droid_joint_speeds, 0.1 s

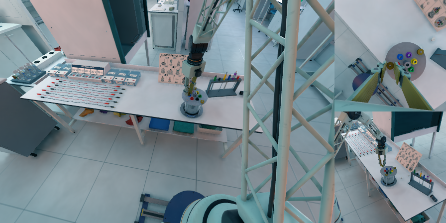R joints -15 38 107 0 34 -28, 756 188 257, 2 1 -100, 67 -74 1, 29. Torso joints 242. Base. Camera 54 223 866, 62 11 -78, 18 -98 0

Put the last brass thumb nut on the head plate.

[0.00, 0.07, 0.03, 0.05, -0.09, -0.08, 0.94, 0.000, 0.000, 0.000, 0.00]
